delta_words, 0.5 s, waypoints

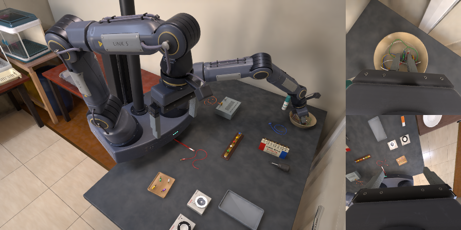R 10 396 411, 0 100 0, -77 0 -64, 110. L 736 855 916, 50 87 1, -8 6 -99, 18. Base. Camera 882, 1 67 74, 100 -1 0

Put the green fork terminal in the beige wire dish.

R right 0 L left 2 up 48 tipaway 0 B500500500
